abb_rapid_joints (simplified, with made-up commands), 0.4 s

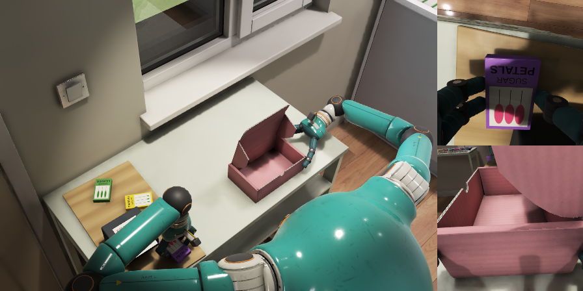R joints 45 68 -28 80 144 -80 -8, 463 -249 46, -10 95 -31, 99 11 0, 126, tips 0 -77 144, 12 74 145, -12 73 146. L joints 69 84 -46 141 83 -90 -4, 351 255 52, 7 4 -100, -21 98 2, 46, tips 0 32 145, 12 -31 146, -12 -31 146. Torso joints 409. Base. Camera -262 546 1242, 54 -38 -75, -55 -83 2
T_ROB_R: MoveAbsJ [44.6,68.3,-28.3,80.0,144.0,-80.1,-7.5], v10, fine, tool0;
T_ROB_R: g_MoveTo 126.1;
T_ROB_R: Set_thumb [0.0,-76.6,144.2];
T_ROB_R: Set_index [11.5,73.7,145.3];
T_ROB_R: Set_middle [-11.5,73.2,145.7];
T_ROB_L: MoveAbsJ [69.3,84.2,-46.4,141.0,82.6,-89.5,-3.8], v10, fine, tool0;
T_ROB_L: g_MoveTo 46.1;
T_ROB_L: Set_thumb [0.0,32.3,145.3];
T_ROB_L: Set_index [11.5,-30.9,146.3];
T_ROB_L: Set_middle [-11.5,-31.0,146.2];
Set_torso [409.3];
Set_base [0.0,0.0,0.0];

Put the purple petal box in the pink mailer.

T_ROB_R: g_MoveTo 118.2;
T_ROB_R: Set_thumb [0.0,-54.4,151.1];
T_ROB_R: Set_index [11.5,56.0,150.7];
T_ROB_R: Set_middle [-11.5,55.2,150.7];
T_ROB_L: MoveAbsJ [82.6,65.7,-49.7,138.4,83.7,-101.9,8.7], v300, fine, tool0;
T_ROB_L: g_MoveTo 31.4;
T_ROB_L: Set_thumb [0.0,23.6,143.0];
T_ROB_L: Set_index [11.5,-24.6,145.3];
T_ROB_L: Set_middle [-11.5,-24.8,145.1];
